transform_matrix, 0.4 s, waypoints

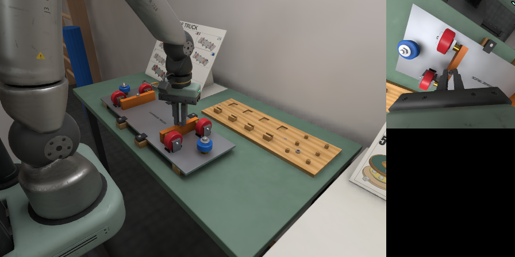R 380 34 50, 0 0 -100, -57 82 0, 12. Base. Camera 27 -465 423, 53 65 -55, 78 -62 1
matrix: -0.822 -0.570 -0.003 0.380 -0.570 0.822 -0.001 0.034 0.003 0.001 -1.000 0.050; gripper: 0.012
base: 0.000 0.000 0.000

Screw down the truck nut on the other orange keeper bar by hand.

matrix: -0.824 -0.567 -0.003 0.380 -0.567 0.824 -0.001 0.034 0.003 0.001 -1.000 0.049; gripper: 0.022
